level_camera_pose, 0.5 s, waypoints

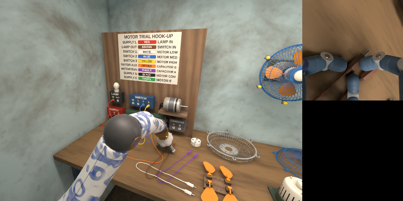R 116 540 698, 28 83 49, 96 -29 -6, 20, tips 0 -18 132, 16 9 132, -15 10 132. Base. Camera 547, 1 33 94, 100 -2 0
R529635424528583549596471494020t500500500i500500500m500500500 B500500500

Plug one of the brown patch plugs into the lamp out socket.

R529636425528582549595471494005t500508501i493496501m506496500
